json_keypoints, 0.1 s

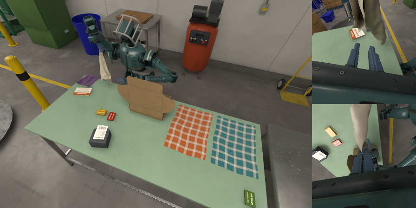R 420 -42 1249, 0 21 -98, -100 4 0, 2. L 430 83 1003, 8 -96 -28, -91 5 -42, 22. Base. Camera 1314 737 1857, -64 -23 -74, -36 93 2
{"right": {"points": [419.7, -67.6, 1366.5, 431.1, -42.5, 1249.2, 409.3, -41.7, 1249.3]}, "left": {"points": [421.0, 197.5, 1035.9, 411.3, 83.6, 993.8, 449.1, 81.6, 1011.3]}, "base": [0.0, 0.0, 0.000]}

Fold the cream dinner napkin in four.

{"right": {"points": [419.6, -67.5, 1366.6, 430.2, -42.5, 1249.3, 410.2, -41.7, 1249.3]}, "left": {"points": [417.3, 187.2, 1029.9, 412.0, 71.6, 992.2, 446.6, 69.9, 1015.5]}, "base": [0.0, -0.2, 0.000]}
